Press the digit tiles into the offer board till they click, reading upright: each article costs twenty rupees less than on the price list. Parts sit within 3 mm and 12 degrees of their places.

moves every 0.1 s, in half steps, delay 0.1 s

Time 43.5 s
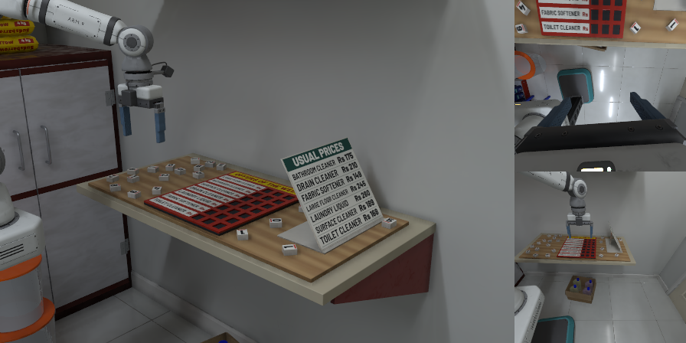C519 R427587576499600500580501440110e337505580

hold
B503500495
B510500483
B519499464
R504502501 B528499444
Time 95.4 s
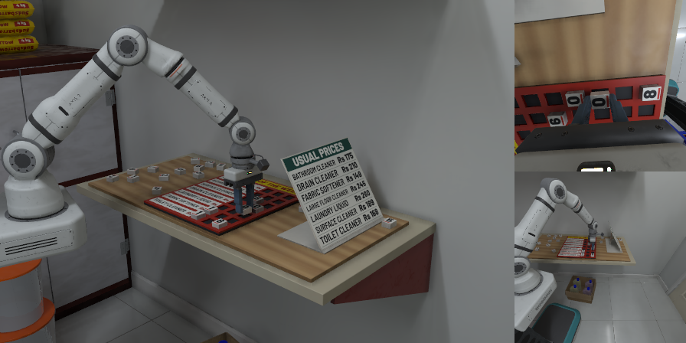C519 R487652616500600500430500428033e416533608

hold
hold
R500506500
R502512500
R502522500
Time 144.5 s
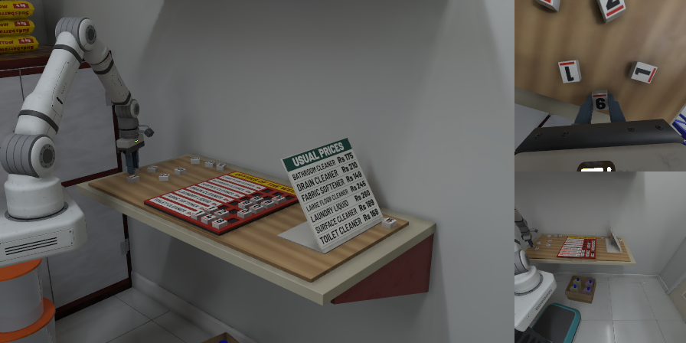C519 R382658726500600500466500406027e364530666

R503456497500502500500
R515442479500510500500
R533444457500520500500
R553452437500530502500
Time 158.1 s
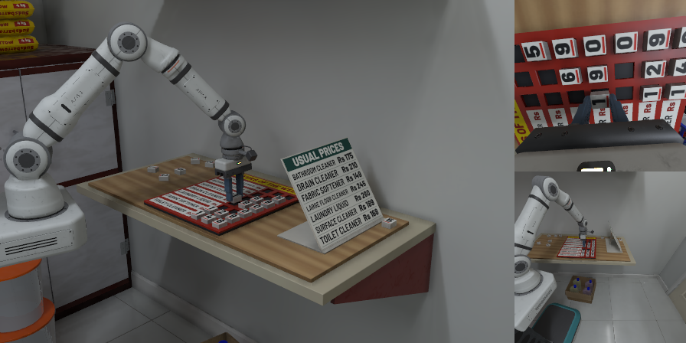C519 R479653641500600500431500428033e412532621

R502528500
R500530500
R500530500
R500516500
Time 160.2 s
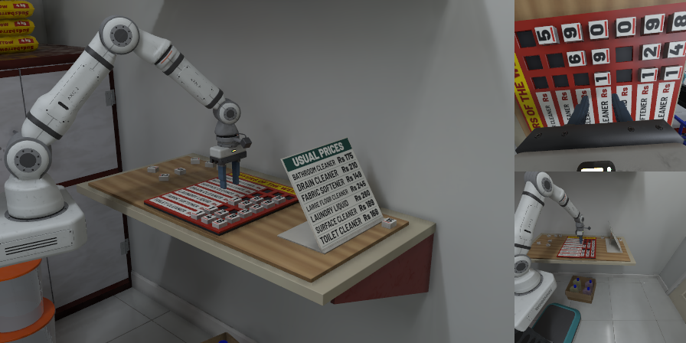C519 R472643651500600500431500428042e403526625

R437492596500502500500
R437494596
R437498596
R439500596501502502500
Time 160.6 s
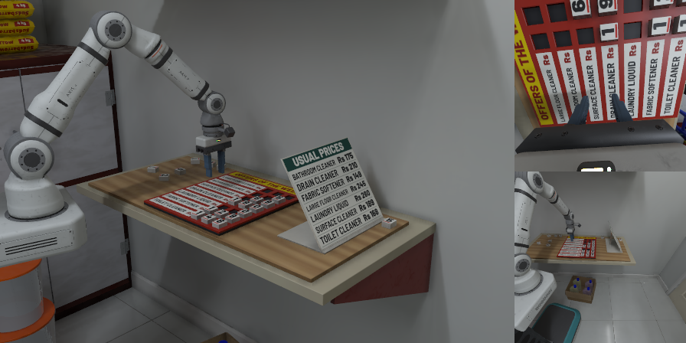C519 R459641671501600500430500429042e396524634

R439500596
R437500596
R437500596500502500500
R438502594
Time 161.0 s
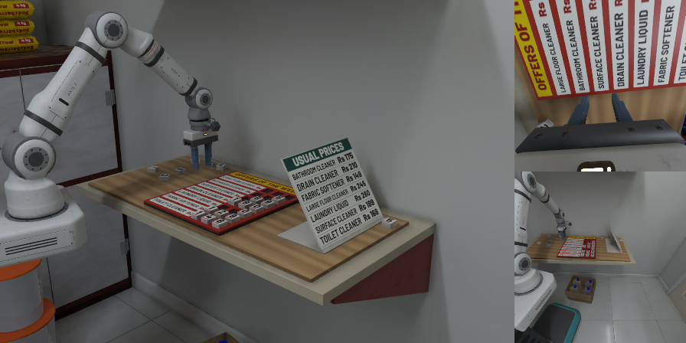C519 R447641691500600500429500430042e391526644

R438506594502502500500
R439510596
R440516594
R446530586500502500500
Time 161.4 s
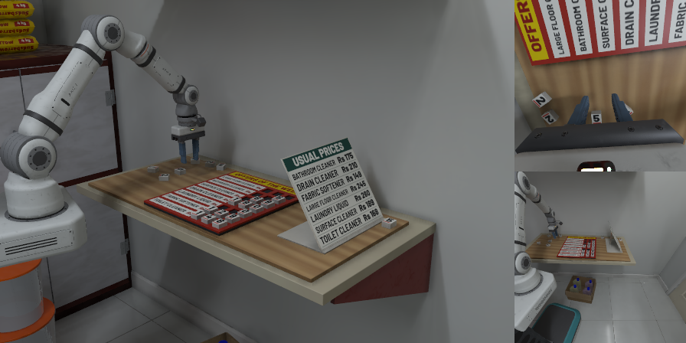C519 R434643711500600500428500431042e386530654

R454540571
R467540550
R481530528
R493518511
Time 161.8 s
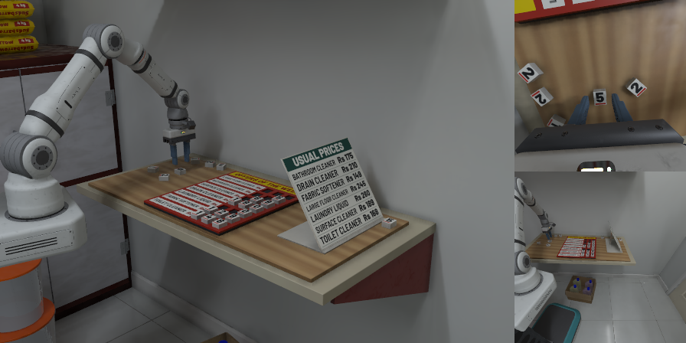C519 R426650724500600499427500431042e385536663

R497510503
R500504500
hold
hold
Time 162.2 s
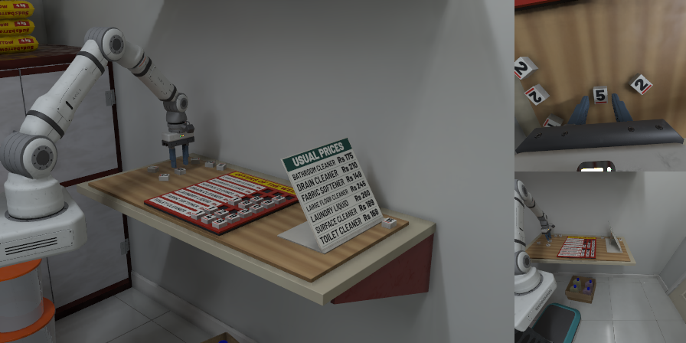C519 R425652725500600500427500431042e385537663

hold
R498514500
R498528500
R498528500500502500500
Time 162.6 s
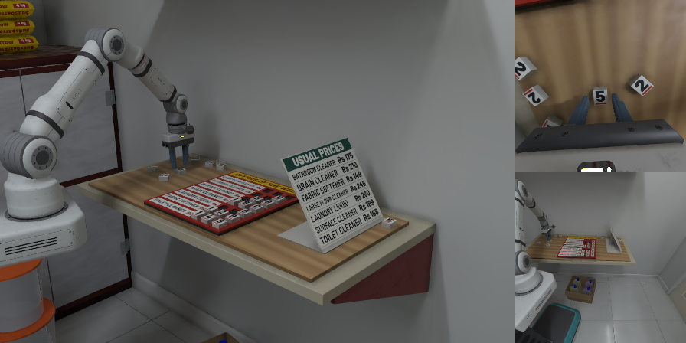C519 R425655725500600500427500431042e386538664

R500516498500502500476
R500506498
R500504500
hold
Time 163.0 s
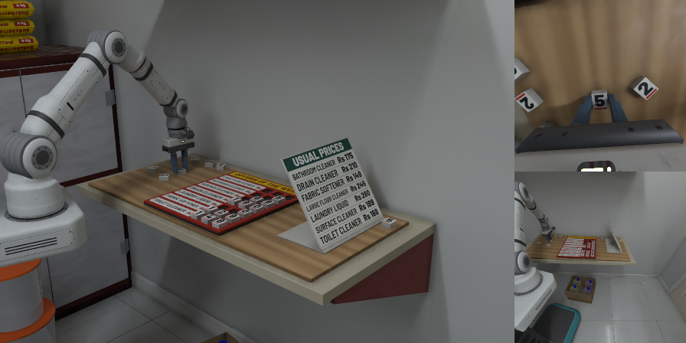C519 R425657725500600500427500432027e386539665

hold
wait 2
R500480500
R503458497500498500500
R519442482500490500500
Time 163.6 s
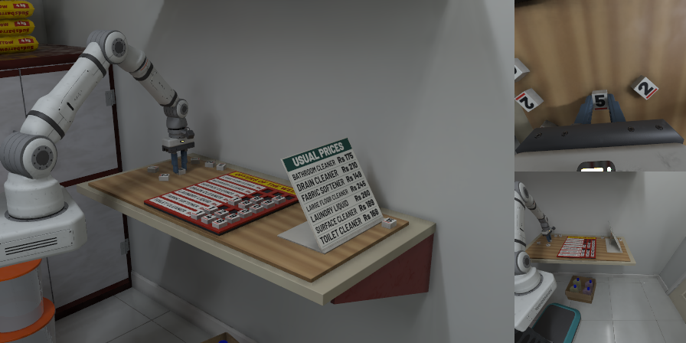C519 R425655725500600500427500432027e385537663

R538442464500478500500
R559452444500466500500
R572464433500458500500
R578476426500456500500
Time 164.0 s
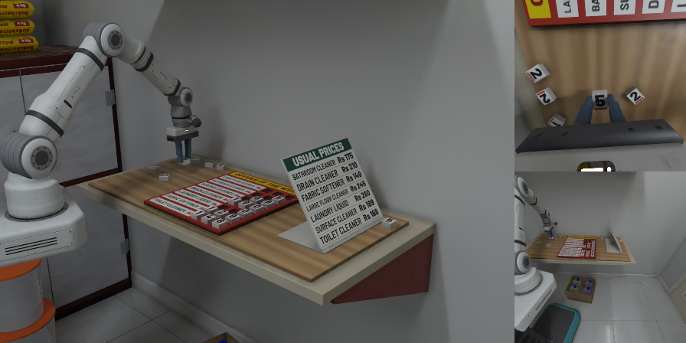C519 R434645716500600500440500420027e388531655

R580484427498454500500
R580490427498454500500
R580494427498454500500
R578496426500454500500
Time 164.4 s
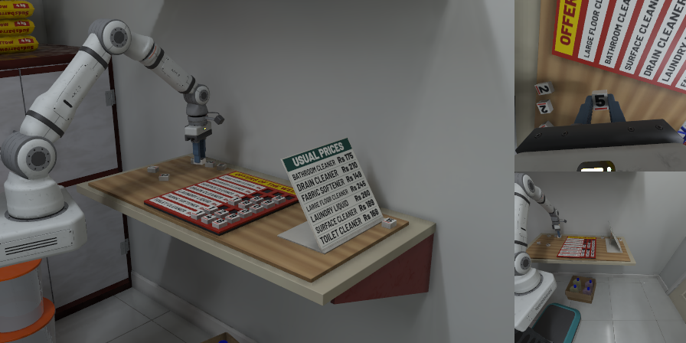C519 R450641701500600500469500405027e395531647

R578498426500454500500
R578498426499454498500
R580498427499452498500
R579498429500452500500
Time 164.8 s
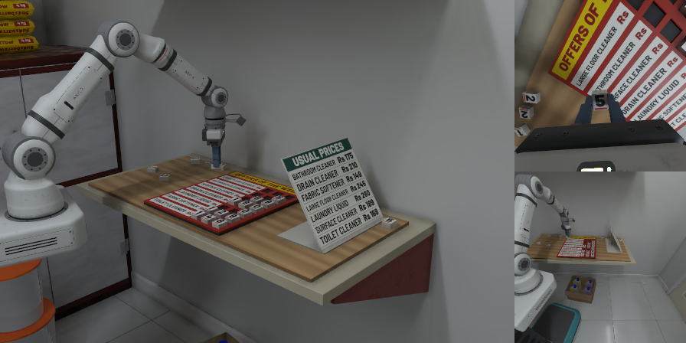C519 R466641686500600500502500400027e403532640

R578500426500454500500
R578504426498454500500
R578504426499454498500
R577506428498454500500
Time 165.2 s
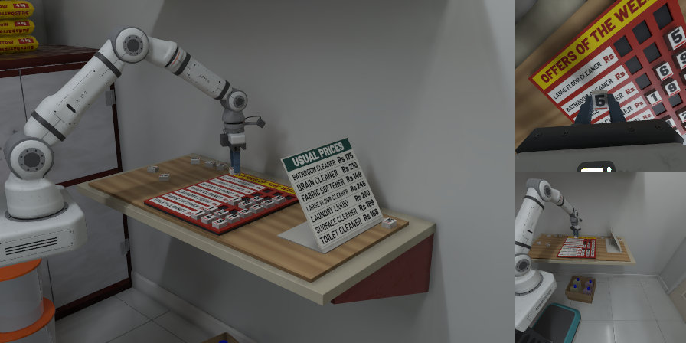C519 R482641671499600500535500406027e412537633

R577510428500454500500
R572520431500456500500
R567530438500460498500
R553532451499470498500
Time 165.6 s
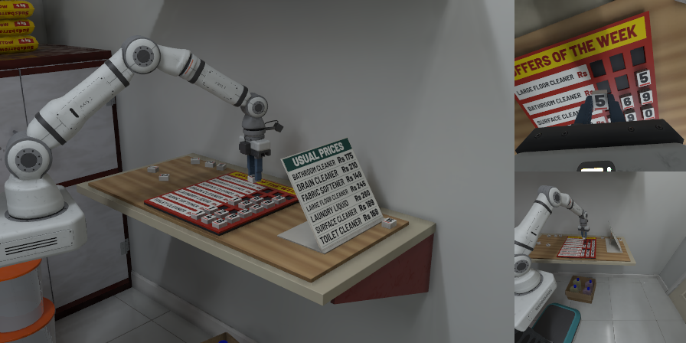C519 R498644656499600500562501422027e421545627

R537528466498480500500
R518524484500488500500
R505522495
R500516500500500498500
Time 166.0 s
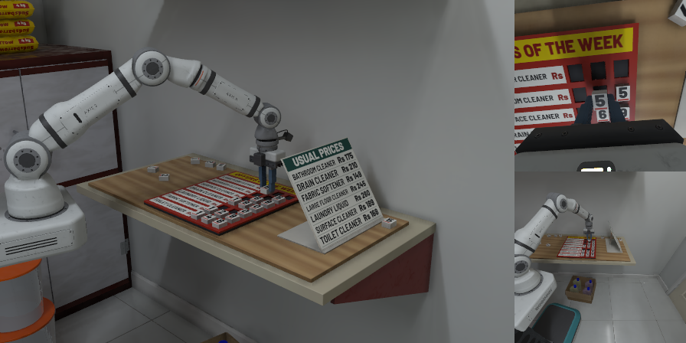C519 R504650650499600500572501431027e425550626

R498508501
hold
hold
R500500500
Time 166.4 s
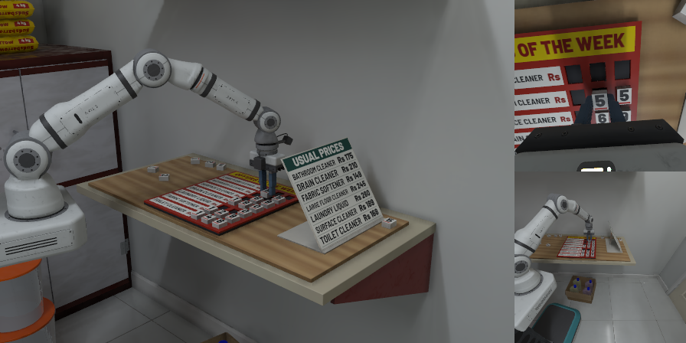C519 R504652650500600500572500430027e425550626

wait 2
R500506500
R500512500
R500524500
R498532500
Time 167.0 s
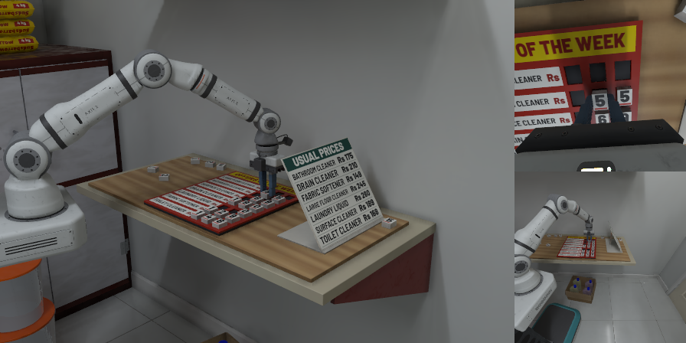C519 R504654650500600500572500430027e426551626

R498534500
R498538500
R498520500
R498500500
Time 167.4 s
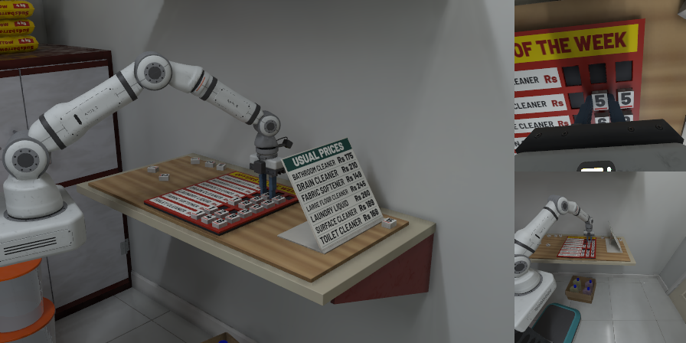C519 R504655650501600501572500430027e427552626

R498496500
hold
hold
R498496500498498501510
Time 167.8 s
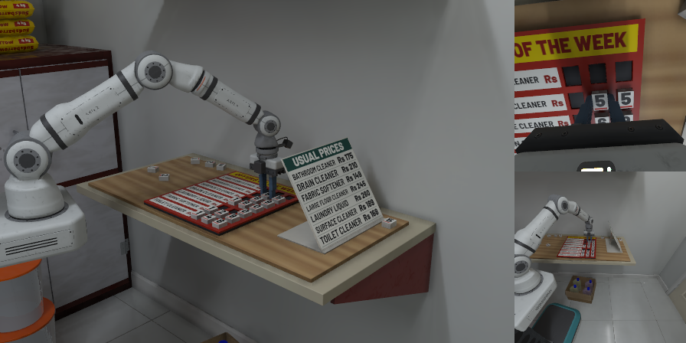C519 R504655650500600501572500430027e426551626

R498498500498498501506
hold
hold
R500498500
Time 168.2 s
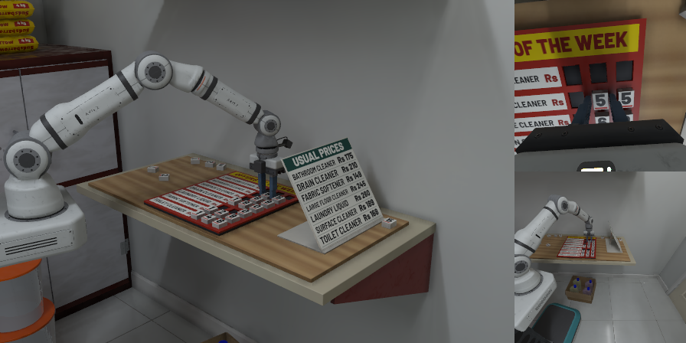C519 R504655650500600500572500431033e426551626

R500492500
R500474500500502500500
R497458503500504500514
R488450522500510500500
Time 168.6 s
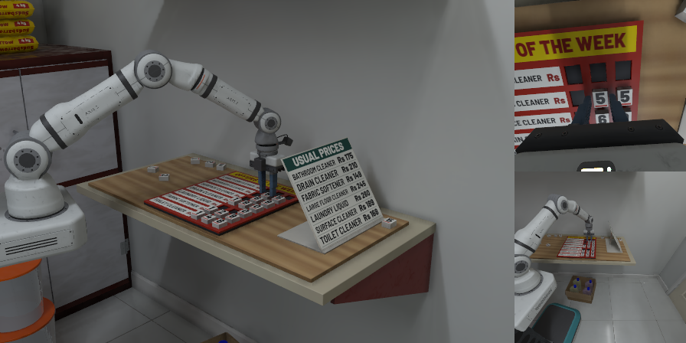C519 R504650651500600500572500430033e425549626

R476454548500518500500
R464464573500526500500
R453476589502532500500
R452486597502534500500
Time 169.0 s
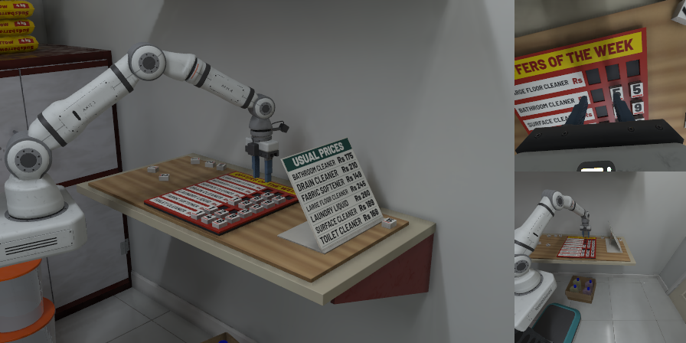C519 R497643664500600500559500419047e420545632

R451492599500536500500
R453496600500536500500
R451498599500536500500
R452498597502536500500
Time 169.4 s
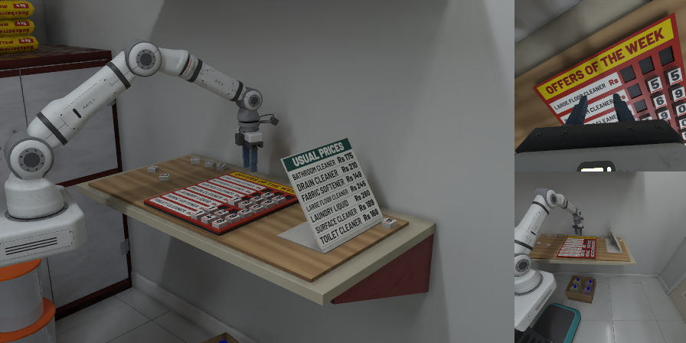C519 R488642685500600499536500407047e415545642

R452500597502536500500
R452500597502536500500
R451502599500536500500
R451502599500536500500
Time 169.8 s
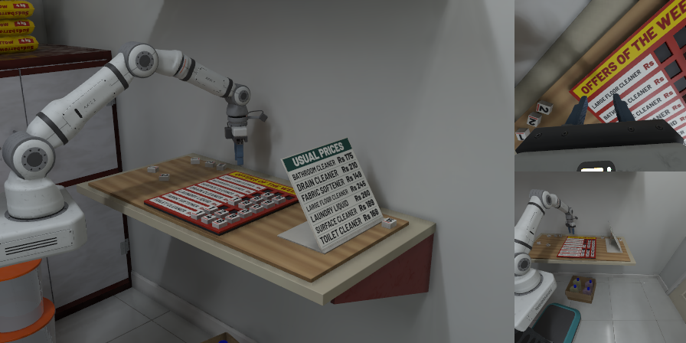C519 R478642705500600500511500401047e410548652

R452506597502536500500
R452510597502536500500
R452516595502534500500
R456528588500532500500
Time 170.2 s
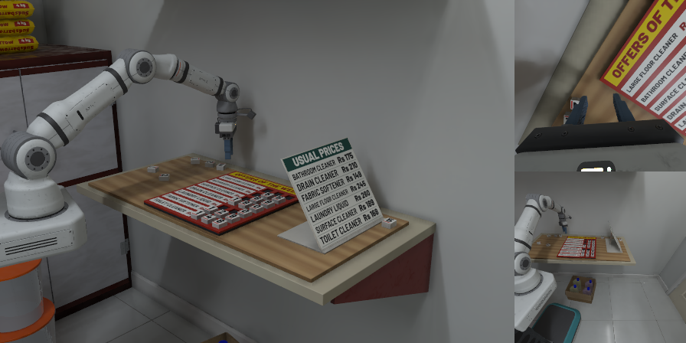C519 R468644725500600500486500401047e406555663

R464538573500528500500
R476540550500518500500
R487532530502510500500
R495520511
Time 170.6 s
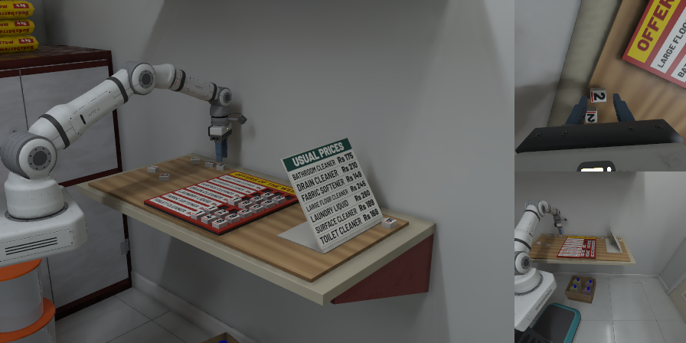C519 R463651737499600499472499404047e405564670

R499508504
R498504500
hold
hold
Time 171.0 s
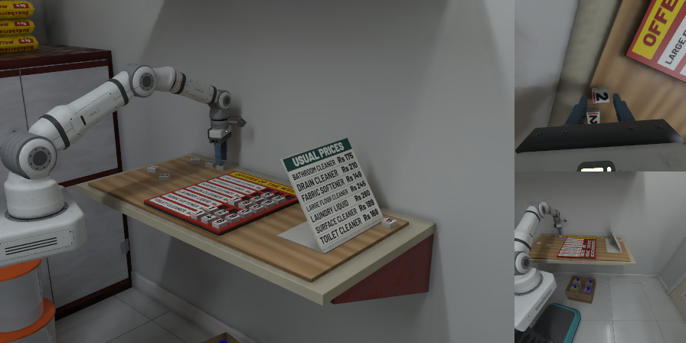C519 R462653737499600500471500404047e405565670

hold
R500514498500502500500
R500526498
R500526498
R500514500500500498477
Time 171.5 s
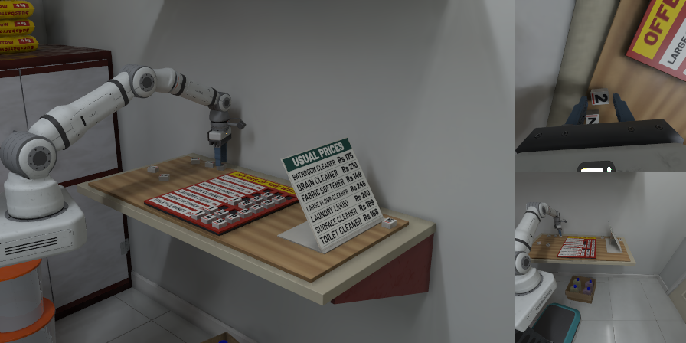C519 R462656737499600500470500405047e405566671

R498506500
R498504500500500500500
hold
hold
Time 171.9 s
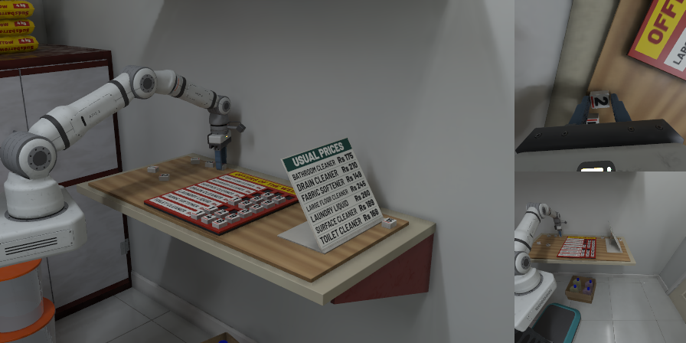C519 R462658737500600500470500405034e405567671

hold
R500500500
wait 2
R500478500
R503456497500496500500
R513442479500480500500
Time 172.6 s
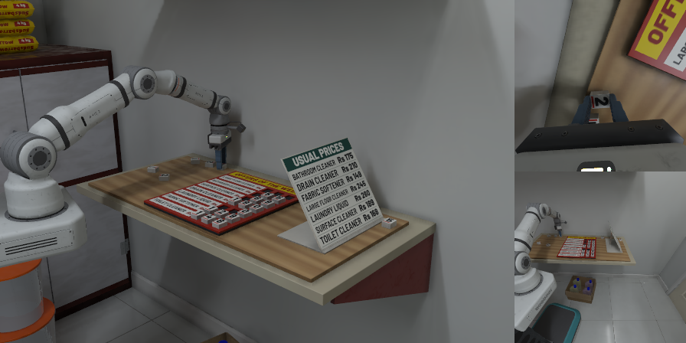C519 R463655737500600500470500404033e405565670

R527444457500460500500
R543452434500438500500
R550464422498424500500
R554476414498416500500
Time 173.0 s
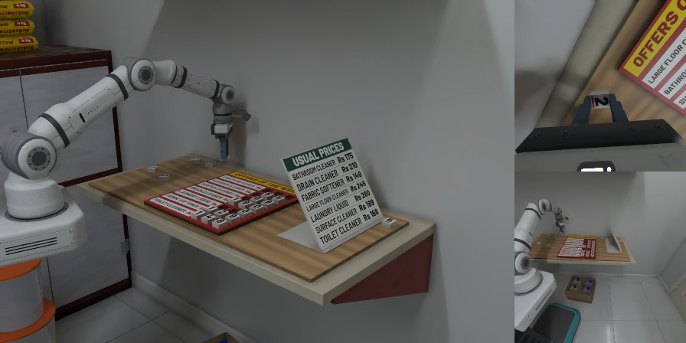C519 R469645727500600501503501400033e407556663

R556484415498414500500
R556490415498414500500
R556494415498416500500
R556498415500416500500
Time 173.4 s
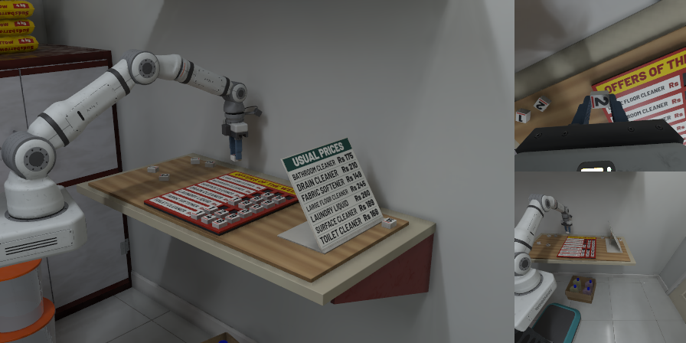C519 R480642709500600500559500420033e412552653

R558498415500414500500
R556498415498414500500
R554498414498414500500
R554500414500414500500
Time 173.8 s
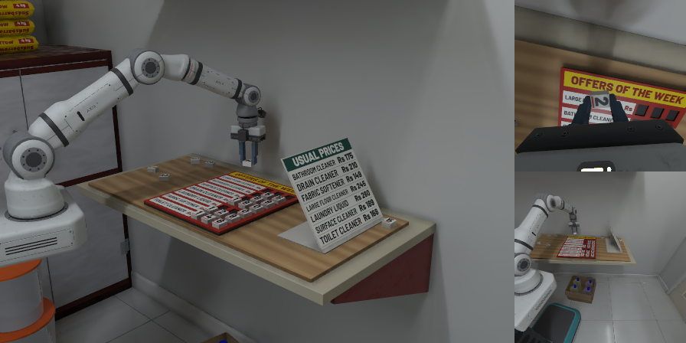C519 R492641692500600500595500468033e418551645

R556502413500414500500
R556506415498416500500
R555510417499416498500
R552520420500420498500
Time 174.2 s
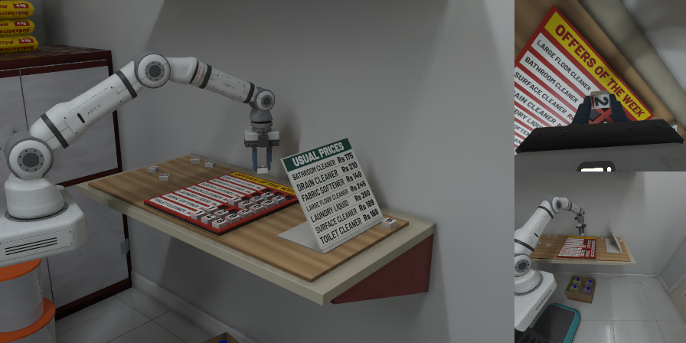C519 R503642674499600500596501527033e424554636

R549528427500426500500
R539530444498442500500
R526530461498460500500
R511524480500480500500
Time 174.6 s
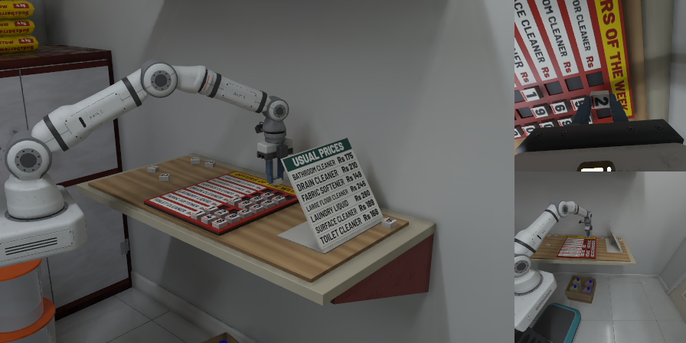C519 R512648661500600500573500568033e429559631

R504522493500492500500
R500514500
R500508502
hold
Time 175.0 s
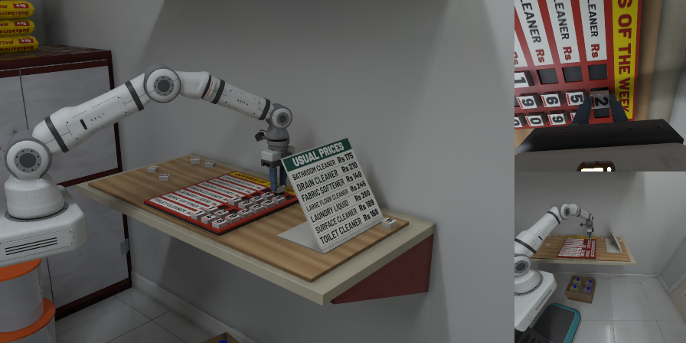C519 R513652659500600500569500572033e430561630

hold
R498500500
hold
hold
R500504502
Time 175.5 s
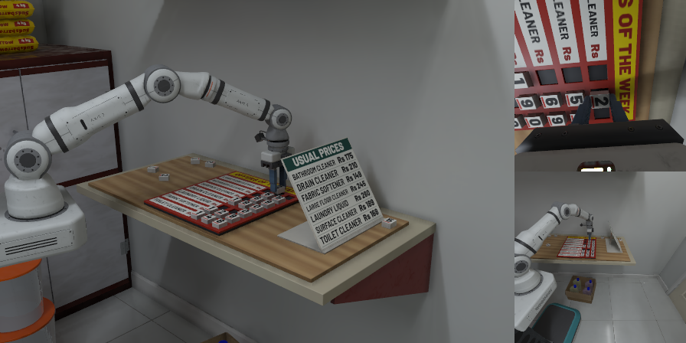C519 R513652659500600500569500572033e430561630

R498512501
R498526501
R498534500
R500536500
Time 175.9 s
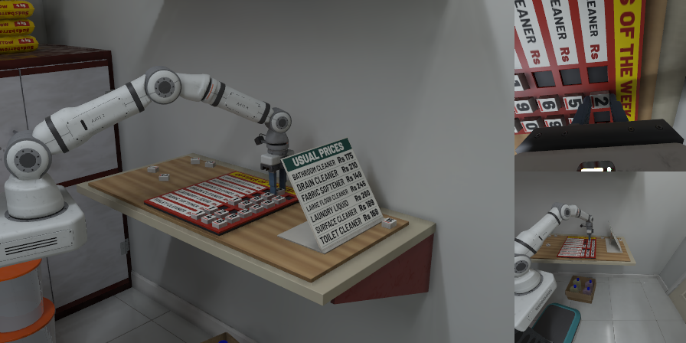C519 R513655659500600500569500572033e431563631

R500540500
R500522500
R498500500
R498494500500500500500
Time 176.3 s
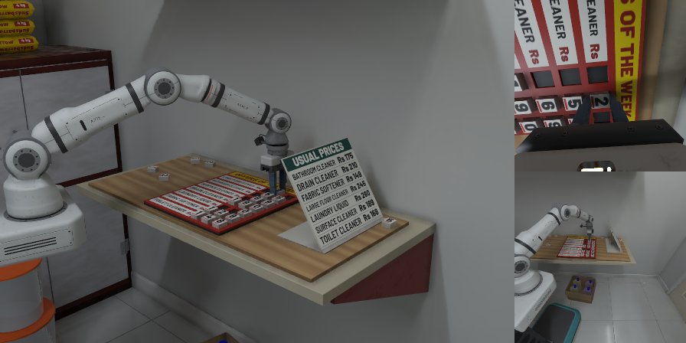C519 R513655659500600500569500572033e431563631

hold
hold
R498494500500500500510
R498496500500500500506
hold
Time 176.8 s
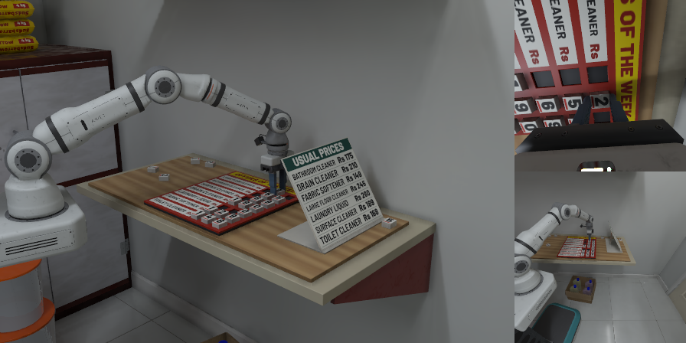C519 R513655659500600500569500572034e431562630

hold
R500498500
R500492500
R500476500
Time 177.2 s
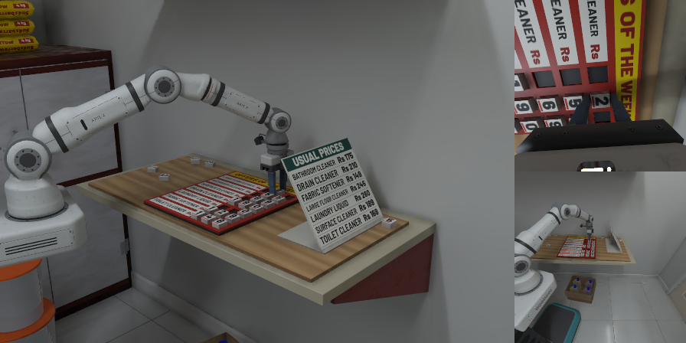C519 R512654659500600500569500572039e430562630

R497460503500502500508
R483450520500506500500
R464450545500510500500
R446462567500514500500
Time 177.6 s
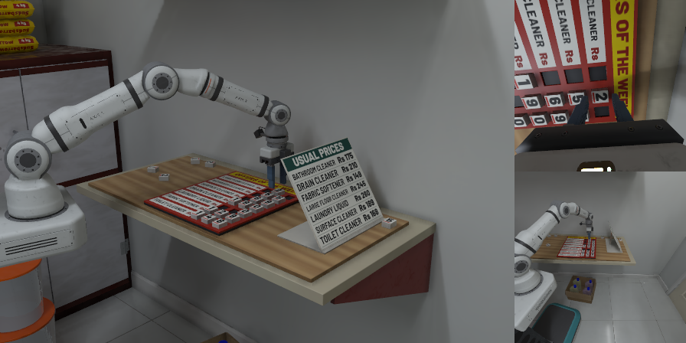C519 R510646662500600500571500570047e427556632

R434474583500516500500
R429486588500518500500
R427492589500520500500
R429496590500520500500
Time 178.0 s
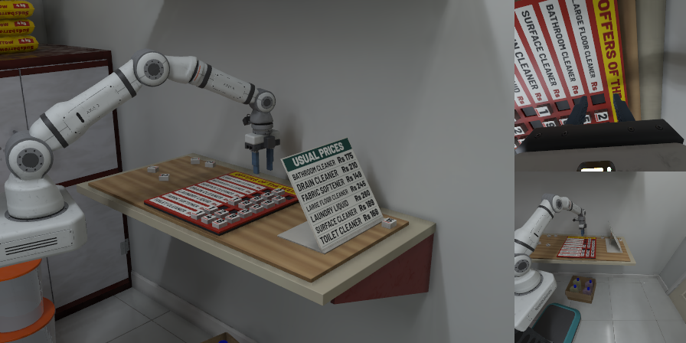C519 R497642679500600500579500561047e419549640

R429496590500520500500
R429498590502518500500
R429498590502518500500
R429500590502520500500
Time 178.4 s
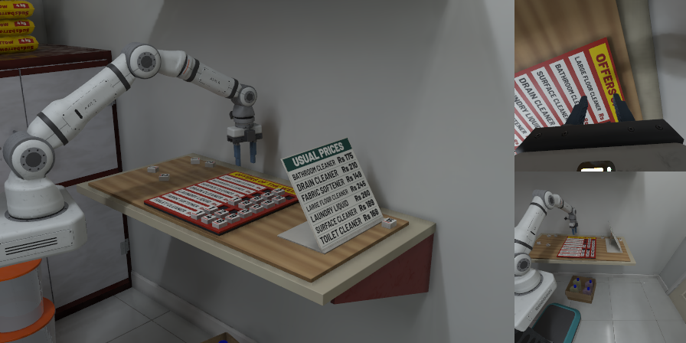C519 R483641697500600500587500550047e411546649

R429500590500520500500
R427500589500520500500
R429498590500518500500
R429500590502518500500
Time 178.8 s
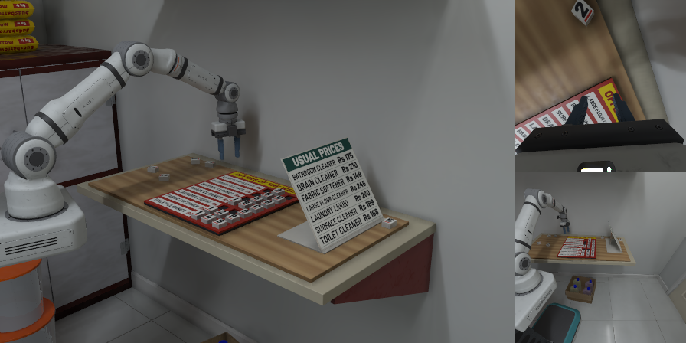C519 R468641716501600500593500537047e404547658

R429502588501520502500
R429504588501520502500
R429506590500518500500
R429510590500518500500
